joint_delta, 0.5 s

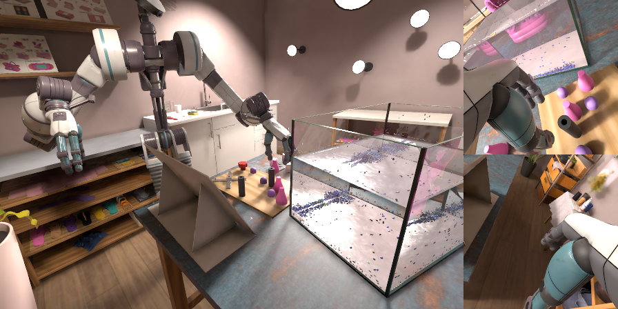R joints -3 44 13 140 38 -87 25, 447 -362 252, 0 0 -100, 100 0 0, 119, tips 21 -14 152, 30 130 154, 6 130 155. L joints 18 39 -13 116 16 -83 45, 604 347 134, 0 -1 -100, -94 -35 1, 55, tips 21 -20 153, 30 -95 155, 6 -96 155. Torso joints 554. Camera 1262 -199 470, -84 42 -34, 47 88 -7

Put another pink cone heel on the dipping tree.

R500500502501502501500500t500500500i500500500 L647357415345344413610501t500499500i500500500m500500500
